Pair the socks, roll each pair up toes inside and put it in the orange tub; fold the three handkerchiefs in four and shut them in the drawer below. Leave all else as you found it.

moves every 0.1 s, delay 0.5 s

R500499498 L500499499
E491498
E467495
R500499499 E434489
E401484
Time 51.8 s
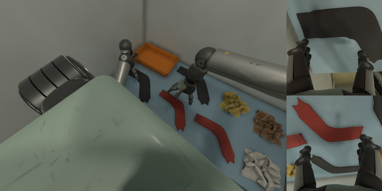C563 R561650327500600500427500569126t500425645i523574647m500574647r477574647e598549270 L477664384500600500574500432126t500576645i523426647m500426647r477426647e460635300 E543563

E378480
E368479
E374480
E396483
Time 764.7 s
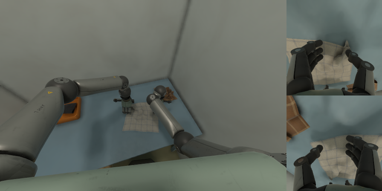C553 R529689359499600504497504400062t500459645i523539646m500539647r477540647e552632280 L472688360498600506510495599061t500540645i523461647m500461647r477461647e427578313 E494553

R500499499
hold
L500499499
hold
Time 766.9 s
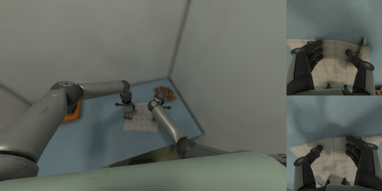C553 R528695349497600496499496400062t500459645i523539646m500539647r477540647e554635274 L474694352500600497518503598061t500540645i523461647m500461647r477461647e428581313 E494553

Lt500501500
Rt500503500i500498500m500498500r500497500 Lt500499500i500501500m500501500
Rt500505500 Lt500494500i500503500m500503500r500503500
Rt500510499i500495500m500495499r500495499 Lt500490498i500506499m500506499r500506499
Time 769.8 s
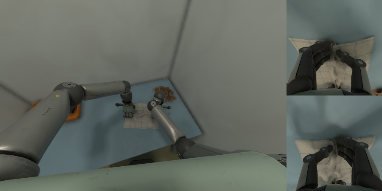C553 R528697349499600495500495400009t500488641i523516644m500515645r477516645e553635275 L474696353499600496517504598012t500513641i523482645m500483645r477482645e431582313 E494553

Rm500497500r500498500 Lm500503500r500503500
Rt500503500 Lt500497499
R501501499i500498501 Li500502500m500503500r500502500
Ri500497500 L500502499500500500500r500502500
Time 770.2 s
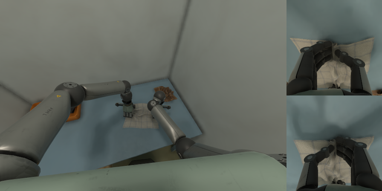C553 R528697349499600494501494400004t500491641i523512644m500512645r477512645e552634275 L474696353499600495517505598006t500510641i523485644m500485644r477485645e431583313 E494553

R501502499t500504499m500496500r500498500 Lt500497500m500503500
Rm500495499 Lr500502500
Ri500497500 Li500501501m500503500
Rt500504499r500498500 Lt500497499i500502500m500504500r500502500
Rt500505498i500498500r500498499 Lt500497499r500503500
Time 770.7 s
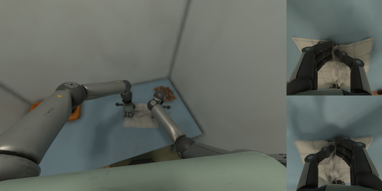C553 R528697350499600493501493400002t500492641i523511644m500512645r477510645e553634276 L474696353499600494517506598004t500508641i523487644m500487645r477488645e432583313 E494553

Ri500498499m500494499 Lt500496499i500502500
Li500502500m500504499
Lm500505499
Lt500496498i500502500r500503499
hold
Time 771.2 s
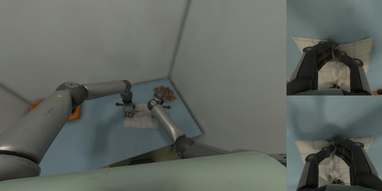C553 R528697350498600493501493400001t500493642i523508645m500512645r477508645e553634276 L474696353499600494517507598002t500507641i523489645m500487645r477489645e433583313 E494553

Lt500495498
hold
R501501499 L499501499m500505499
R501498499501500500500 L499498499502499500500
R501494499502500501500 L499494499503498500500i500501500
R500488499504500501500i500499500r500499500 L500487499505497499500m500506499r500502500
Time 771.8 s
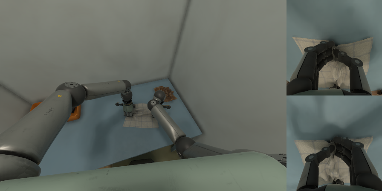C553 R528696350498600493501493400001t500493642i523507644m500511646r477507644e553634276 L474696353499600493517507598000t500506642i523492645m500488645r477491645e432583313 E494553

R499484499505501500500 L500483499506497499500
R500483499505501500500 L499482498506497499500t500496499i500501500
R500482501506500500500i500499500 L499482499506496499500r500501500
R500482503506500500500t500505498 L499482501506496499500t500495498i500501500m500506498
R499482504506499500500 L499482502507497500500i500501500r500501500
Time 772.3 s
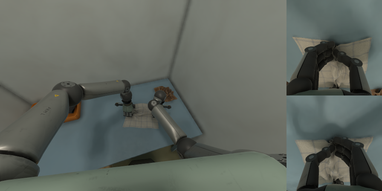C553 R528695349498600495501495400000t500494642i523507644m500511646r477507644e554634274 L474694352499600496515504599000t500505641i523493645m500489646r477492644e430582312 E494553

R499482505507499500500m500494498r500499500 L498482503507497500500t500495498m500507498r500501500
R499482505507500500500 L498483503506497500500i500501500
R498483506506500501500i500499500 L498484504506497499500r500501500
R498484508506499501500 L498485504506497499500t500494498
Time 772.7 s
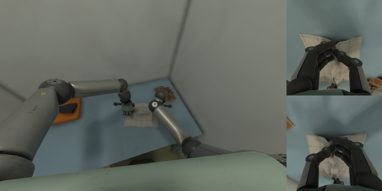C553 R528687350498600504500504400000t500494642i523506644m500511646r477506644e560635274 L473687353501600506509494599000t500505642i523493645m500489646r477494645e421578312 E494553

R498485508506499500500 L498485505506497500500i500501500r500501500
R498486509505499500500 L498486506506497500500
R498486510505498500500 L498486507505497500500t500494497m500508497r500501499
R497486511505498500500r500499500 L497487508504497500500i500501500m500509497r500501500
